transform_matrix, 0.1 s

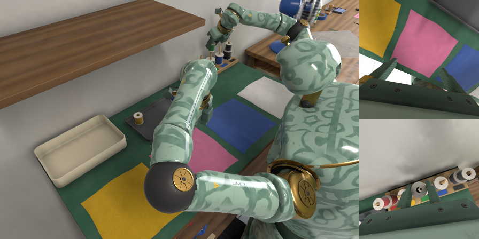R 676 -400 949, 50 -21 -84, -38 -93 0, 35. L 453 165 949, 0 0 -100, 0 -100 0, 110. Base. Camera 229 608 1480, 38 -61 -69, -85 -53 0
right matrix: 0.780 -0.376 0.500 0.676 -0.315 -0.927 -0.206 -0.400 0.541 0.004 -0.841 0.949; gripper: 0.035
left matrix: 1.000 0.001 -0.001 0.453 0.001 -1.000 0.000 0.165 -0.001 0.000 -1.000 0.949; gripper: 0.110
base: 0.000 0.000 0.000

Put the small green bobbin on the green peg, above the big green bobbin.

right matrix: 0.780 -0.376 0.500 0.675 -0.315 -0.927 -0.206 -0.400 0.540 0.004 -0.841 0.943; gripper: 0.031
left matrix: 1.000 0.001 0.000 0.453 0.001 -1.000 0.000 0.165 0.000 0.000 -1.000 0.949
